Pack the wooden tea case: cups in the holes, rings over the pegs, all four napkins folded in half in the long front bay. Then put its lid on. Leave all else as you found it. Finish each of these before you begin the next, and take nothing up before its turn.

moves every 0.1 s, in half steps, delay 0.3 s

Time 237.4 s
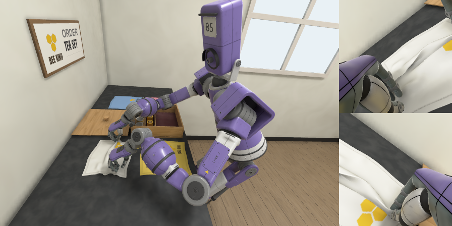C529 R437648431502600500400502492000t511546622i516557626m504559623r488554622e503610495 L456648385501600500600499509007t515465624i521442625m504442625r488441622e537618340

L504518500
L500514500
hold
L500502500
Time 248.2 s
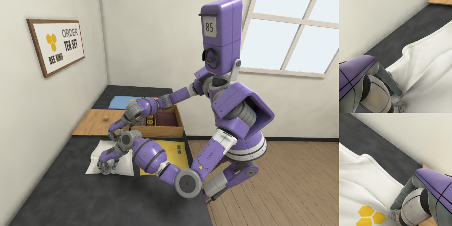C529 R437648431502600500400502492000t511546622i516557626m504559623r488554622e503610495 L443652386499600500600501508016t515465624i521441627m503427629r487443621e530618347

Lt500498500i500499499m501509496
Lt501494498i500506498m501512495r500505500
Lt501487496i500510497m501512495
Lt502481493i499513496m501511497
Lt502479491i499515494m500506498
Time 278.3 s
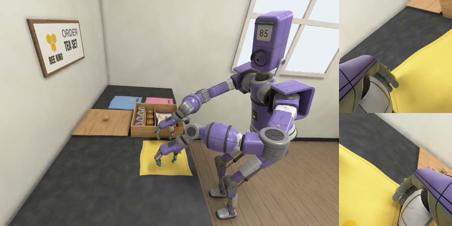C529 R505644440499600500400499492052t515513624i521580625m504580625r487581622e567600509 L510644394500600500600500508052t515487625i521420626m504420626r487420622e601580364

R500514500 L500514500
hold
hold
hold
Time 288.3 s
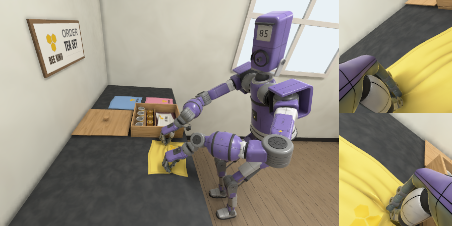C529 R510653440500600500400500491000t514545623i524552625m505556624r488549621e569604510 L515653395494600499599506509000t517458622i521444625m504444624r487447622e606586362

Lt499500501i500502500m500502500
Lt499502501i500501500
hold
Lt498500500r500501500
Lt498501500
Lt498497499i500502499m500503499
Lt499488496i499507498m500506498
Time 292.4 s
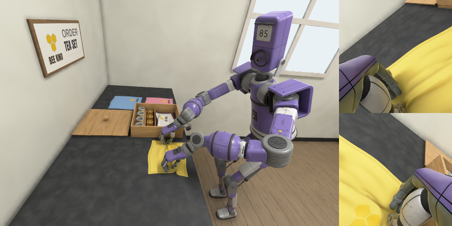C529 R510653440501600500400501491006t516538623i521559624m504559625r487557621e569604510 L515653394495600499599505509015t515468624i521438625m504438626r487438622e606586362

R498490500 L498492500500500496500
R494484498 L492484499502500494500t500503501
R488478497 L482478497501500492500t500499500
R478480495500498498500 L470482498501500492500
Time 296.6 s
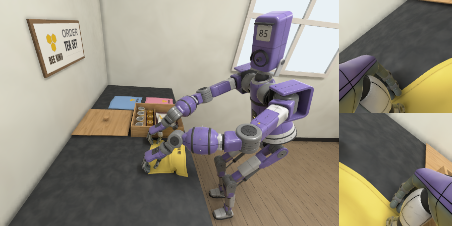C529 R489652438501600500400501491016t515532625i520562625m504562625r487562621e560592495 L490653392501600501600499509015t515468624i521437625m504438625r487438622e581587378

Lt501492499i500499500
Ri501500500 Lt501491499
Rt501503499i501500500 Lt501491498i500498500
Rt500501500 Lt500494499
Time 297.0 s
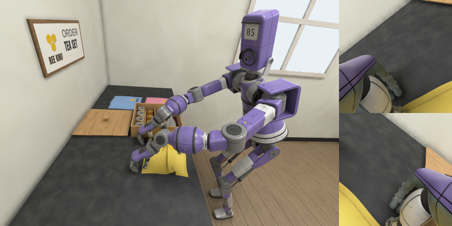C529 R476653437502600500400502490018t514529625i520562625m504562625r487562621e551591495 L477653391502600501600498509021t514475625i521440625m504438625r487438622e572586377

Lt500498500
Lt499502500
hold
Lt500504500
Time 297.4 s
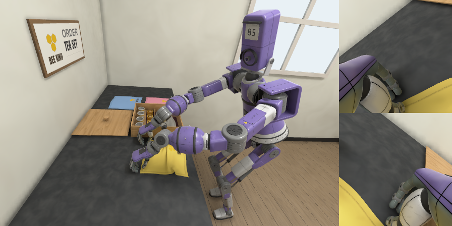C529 R477653437502600500400502491014t515532624i521562625m504562625r487562621e551592495 L478653391501600501600499509013t516466624i521437625m504438625r487438622e573587377

Rt500499500 Lt500502501
Rt500498500m500501500r500501500 L500500500500500500500t500503501i500498501m500498501r500498500
R500494500500500498500t500492499i500506500m500507500r500507500 L500494500500500498500t500509500i500491500m500492500r500492500
R504482500500500496500t500485499i499513500m500512500r501510500 L500488500500500496500t500516500i500485500m500488500r500488500
R514476501500502494500t500488500m500511500r500510500e489484519 L506480502500500494500t500511500i500489500r500490500
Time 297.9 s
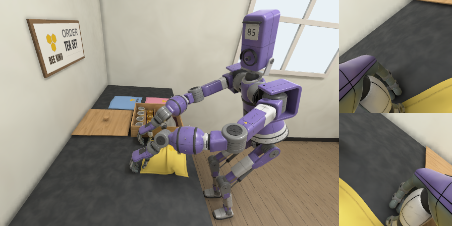C529 R477653437502600500400502491015t515532625i521562625m504562625r487562621e551592495 L478653391501600501600499509015t515468624i521437625m504438625r487438622e573587377

R528478502500502494500t500494500i500507500r500507500e484484533 L516478503500502492500i500496500
R542486505e485496547 L528482502
R554494505 L540492502
R558498504 L544498501t500499500
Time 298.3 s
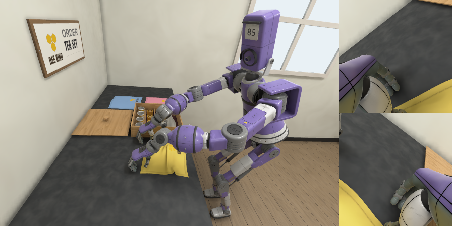C529 R479650437504600500401504491037t515520624i521573625m504572625r488572621e550590496 L478651391504600501599496509039t515481624i521425626m504427625r487427622e572585377

R556500504 L542500503
R542506503 L530506502
R528514502 L518516501
R516520501 L508520501
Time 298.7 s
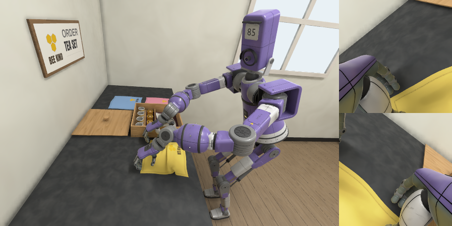C529 R490648438505600500401505491040t515519624i521575625m504575625r487575621e548591507 L486648392506600500599494509041t515482624i521425625m504426625r487425622e578584370

R508520501 L504518500
R502512500 L502510500
hold
hold
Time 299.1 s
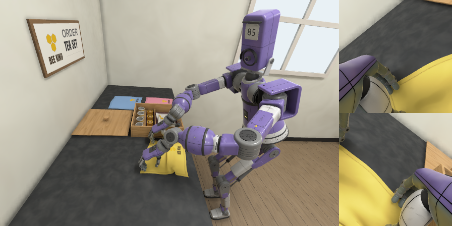C529 R497650439506600500401506491040t515519624i521575625m504575625r487575621e549594511 L491651392506600500599494509040t515481624i521425625m504426625r487425622e581585367

hold
R500502500 L500502500
R500504500 L500504500
R502504500 L500506500
R502504500
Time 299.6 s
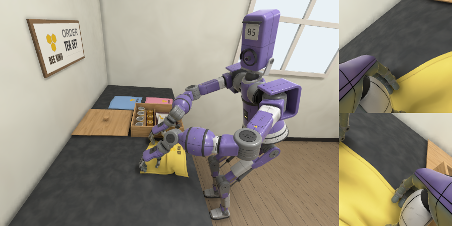C529 R497652439506600500401506491040t515519624i521575625m504575625r487575621e549595511 L491652392506600500599494509040t515481624i521425625m504426625r487425622e581586368

R500504500 L500506500
R498504500
hold
R500504500m501501500
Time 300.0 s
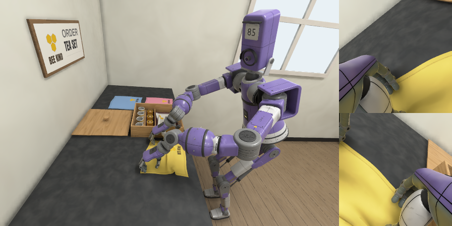C529 R497653439506600500401506491040t515519624i521574625m504574625r487575621e549595510 L491653392505600500599495509040t515481624i521426625m504426625r487425622e581586368

Lm499499500
Ri500501501
Rm500501501
R494504500 L498506500
R486506499 L494506500
R480504499i500502500 L492506500i501498500
R478504499i500505500 L490506499
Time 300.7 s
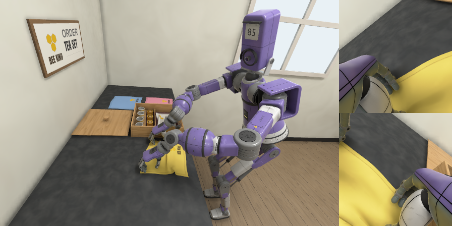C529 R497653439505600500401505491039t515519624i521573625m504574625r487575621e549595510 L491653392505600500599495509040t515481624i521426625m504425625r487425622e581586368

R478504499 L488504499m501499501
R478504499i500506501 L488504499i500494501
R478504499m500504501 L488504499m501497502
R478504499i500505501 L488504499i500493502
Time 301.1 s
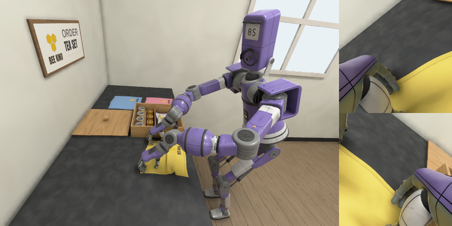C529 R494653438506600500401506491038t515519624i521572625m504572625r487575621e549595508 L489653392506600500599494509037t515481624i521429624m504427624r487425622e580586369

R478506499i500506501m499504501 L486506499
R476506499m499504501 L486506499i500493501m500495501
R476506499i500507501 L488506499m499495501
R476504499m500505501 L486506497i500492501
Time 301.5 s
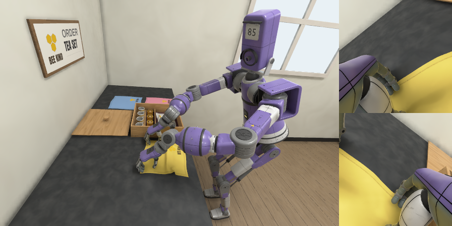C529 R490653438506600500401506491039t515519624i521573625m504573625r487575621e549594506 L487653392506600500599494508038t515481624i521428625m505427625r487425622e579586370

R482504501i501507501 Li500492501
R490506501i501507500 L494506498
hold
Li501492500
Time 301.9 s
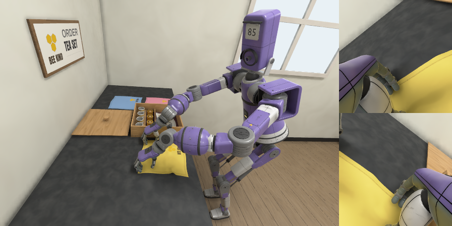C529 R485653438506600500401506491041t515519624i520574626m504575625r487575621e550593502 L485653392506600501599494508039t515481624i521427626m504426625r487425622e577586372

hold
hold
Ri501504501m500503501
Ri501503501
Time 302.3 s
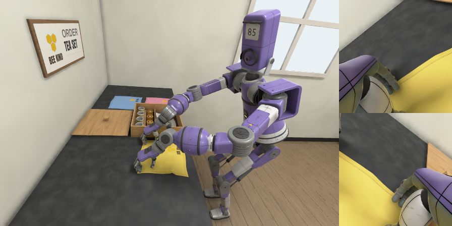C529 R485653438505600500401505491041t515519624i521576625m504575625r487575621e550592501 L485652392505600501599495508040t515481624i521425626m504425626r487425622e577586372

R498502500t500496500i501508500m501507500r500504500 L498504498t500504500i500491500m500493500r500496500
R500494500502500500500t500490500i500515499m501514500r500510500 L500494498500498500500t500509500i500485500m500486500r500491500
R506486502500500502500i500516499m501515499r500510500 L508486500500498502500t500510500i500483499m500483499r500490500
R522484503500500504500i500506500m500506500 L524484501500500504500i500493500m500491500
R540486503500500504500t500497500i500497500m499499500 L542486503500500506500i500503500m500501500
R552492505i500494500m499496500 L554494505i500507500m500505500
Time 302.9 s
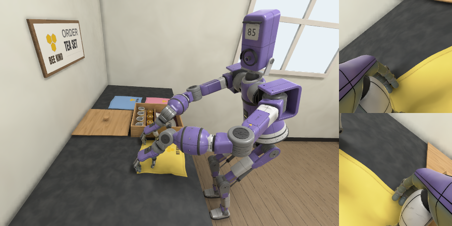C529 R485652438505600501401505491052t515515624i522583625m504582625r487579622e550592502 L485652392505600500599495509051t515484624i521416626m504419626r487421622e577586372

R556498504500500502500 L558500504500500502500
R556500504m500498500e500510532 L558500504500500502500
R550502505e499506524 L552502503
R538508504 L540508502500500500500
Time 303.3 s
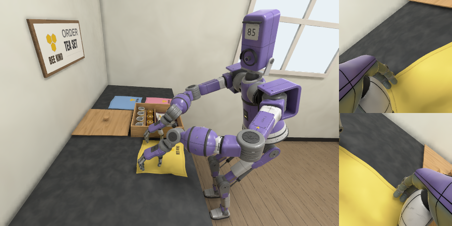C529 R492649438502600500400502491063t515509624i521587625m504587625r487586621e549594509 L493649393502600500600498509063t515491624i521412625m504413625r487415622e584585365

R526516502 L528514502
R514518501 L516518501
R506514500 L506516502
R504510500 L502510500
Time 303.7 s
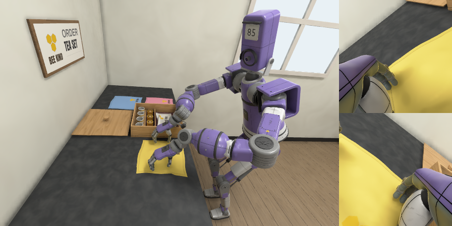C529 R503650440501600500400501491062t515508624i521585625m504585625r487586621e549596514 L504650393500600500600500509062t515491624i521415625m504414625r487415622e593585359

hold
hold
hold
L500502500
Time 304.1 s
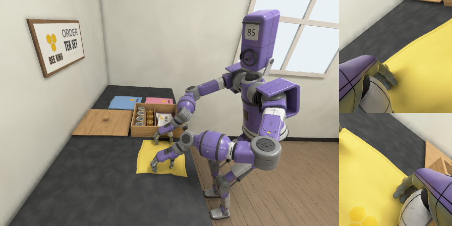C529 R505653440502600501400502491062t515508624i521585625m504585625r487586621e550598515 L506653394500600500600500509062t515491624i521415625m504414625r487415622e594586359

R500504500 L500506500
R500506500 L500508500m500501501
R500508500 L502510500
hold
R500508500m500500501
hold
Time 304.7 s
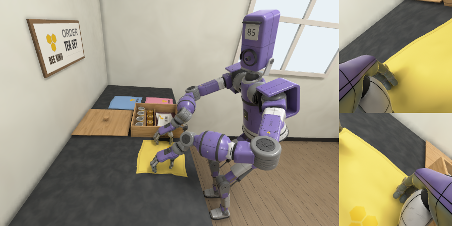C529 R505653440501600501400501491062t515508624i521585625m504585625r487586621e550598515 L506653394500600500600500509061t515491624i521415625m504415625r487415622e594587359

hold
R500508500500500500500i499500501 L502510500500500498500
L502510500500500500500
hold
Rm501501501
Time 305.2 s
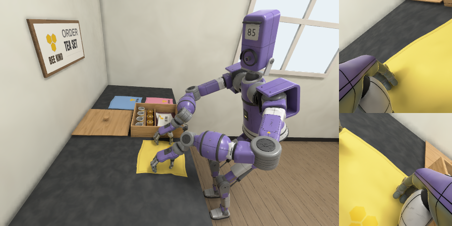C529 R505653440501600501400501491061t515508624i521585625m504585625r487586621e550599515 L506653394499600500600501509062t515492624i521415625m504415625r487415622e594587359

Lt501500500
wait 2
R500508500500500500500m501502501
Ri500501499 Lm501500500
hold
R500508500
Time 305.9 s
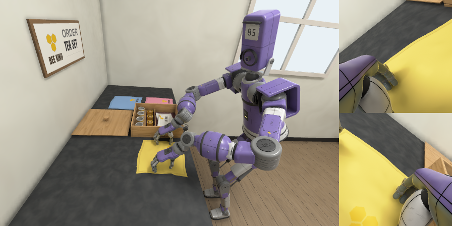C529 R505653440500600500400500491061t515508624i521585626m504585625r487586621e550599515 L506653394499600500600501509062t515492624i521415625m504415625r487415622e594587358

hold
Rt501500501
Rt500504500i500496500m500498500r500497500 Lt500497500i500504500m500503500r500503500
R504508500500498500500t500509500i500490500m500492500r500491500 L506510502t500491500i500510500m500508500r500508500
R508508500t500505500i500497501m500498500r500494500 L510510501t500497500i500504500m500505500r500506500
R508508501500500500500t501517499i500492500m500494499r500495500 L510510499t501487499i500505500r500504500
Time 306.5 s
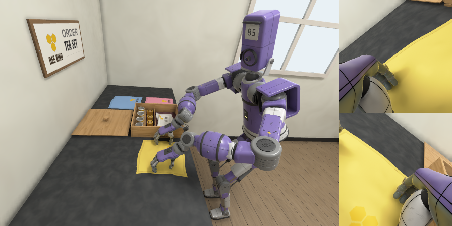C529 R505653440499600500400499492062t515508624i521586625m504585626r487586621e550599515 L506653394499600500600501509062t515492624i521415625m504415625r487415622e594587358

R506510502t503528495i500487498m500491498r500496500 L508510500t502476496i499510499m500507499r500503500
R506510502t503531493i500483497m500489498 L508510500t503468493i499516498m500510498
R502508504t504530492i500486497m500490498r500494500 L508508500t502473493i500515497m500513498r500505500
R504506502t502515496i500490498m500490499r500492500 L510508499t501484495i500512497m500514498r500508500
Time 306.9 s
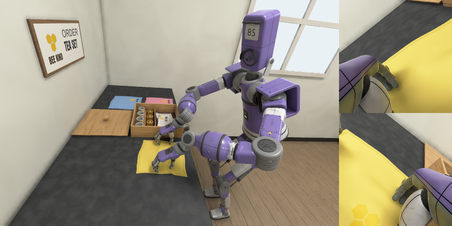C529 R507653440499600500400499491052t514514624i521579626m504582625r487579622e550599516 L507653394499600500600501509053t514487624i521421625m504417625r487421622e595587358

R508504501t500499501i500497500m500492500r500491500 L510506499t500497500i500505499m500511499r500509500
Rt499492505i500501502m500495501r500492500 Lt499506503i500500501m500508500r500508500
R504504502t499490505m500497501r500493500 Lt499509505i500498502m500504501r500506500
Rt499492504i500502502 Lt499510504i500497502r500504500
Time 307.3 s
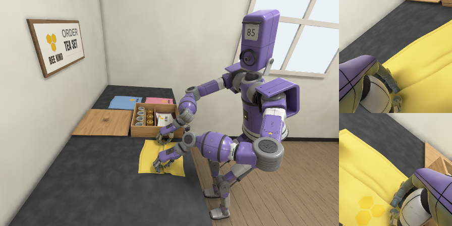C529 R508654440499600500400499491004t517546617i521560622m504569623r487570622e551600516 L509654394499600500600501509005t517454617i521440622m504428623r487428622e596587357

Rt499487503i500507501m500501501r500505500 L504506500t499508503i500497501r500503500
Rt499483502i500512501m500507501r500510500 Lm500503501r500503500
Rt499480502i500513501m500508501 Lt500505502i500497501m500503501
Rt499481502i500510501m500508501r500506500
